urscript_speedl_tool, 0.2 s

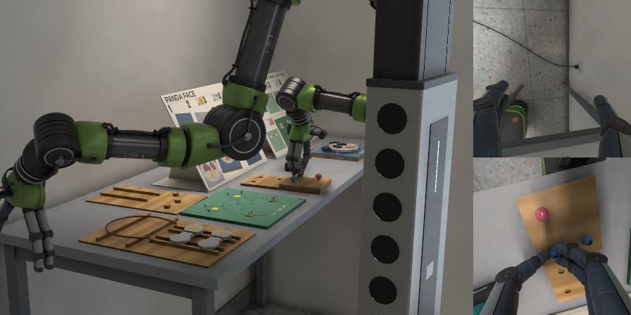R 184 454 1800, -5 100 -7, -57 -8 -81, 4, tips 0 -10 145, 12 11 146, -12 12 146. L -405 428 1102, -17 99 -3, -81 -12 57, 126, tips 0 75 145, 12 -74 147, -12 -74 147. Base. Camera 495, 0 23 97, 100 0 0

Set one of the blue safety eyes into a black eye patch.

speedl(in_tool([0.038, -0.015, -0.141, 0.05, 0.10, 0.05]), a=5) # right
rq_move(255) # right
set_thumb([0.000, 0.000, 0.000]) # right
set_index([0.000, 0.000, 0.000]) # right
set_middle([0.000, 0.000, 0.000]) # right
speedl(in_tool([0.000, 0.000, 0.000, 0.00, 0.00, 0.00]), a=5) # left
rq_move(0) # left
set_thumb([0.000, 0.000, 0.000]) # left
set_index([0.000, 0.000, 0.000]) # left
set_middle([0.000, 0.000, 0.000]) # left
set_base([0.000, 0.000, 0.00])
